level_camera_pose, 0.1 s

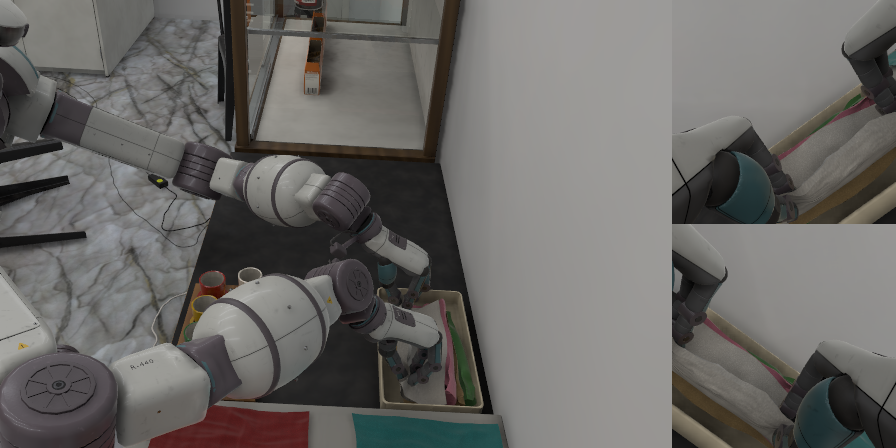R 173 869 777, 10 99 0, 99 -10 5, 0, tips 19 46 153, 25 64 154, 6 62 154. L 178 870 956, 10 99 -1, -99 10 10, 0, tips 23 -48 155, 31 -64 155, 6 -60 154. Base. Camera 927, 3 58 81, 100 -5 0
R543717444510599500599490505000t500500500i500500500m500500500 L545717489510599499401510510000t500500500i500500500m500500500 B500500500

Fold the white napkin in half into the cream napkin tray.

R544718444513599500599487505000t505526490i503482492m501493496 L546718489513599498401513510000t502467486i497521491m501507496
